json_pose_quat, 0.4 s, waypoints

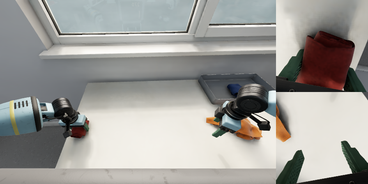R 372 -356 902, 0 0 -100, -87 49 0, 70. L 417 325 775, -1 1 -100, -2 100 1, 61. Base. Head 0 48. Camera 156 0 1379, 67 0 -74, 0 -100 0
{"right": {"position": [0.372, -0.356, 0.902], "rotation": [0.000, 0.506, -0.863, 0.000], "gripper": 0.070}, "left": {"position": [0.417, 0.325, 0.775], "rotation": [0.003, 0.011, -1.000, -0.003], "gripper": 0.061}, "base": [0.000, 0.000, 0.000], "head": [0.001, 0.837]}

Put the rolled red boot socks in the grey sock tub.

{"right": {"rotation": [0.000, 0.506, -0.862, 0.000]}, "left": {"gripper": 0.058}, "head": [0.000, 0.836]}
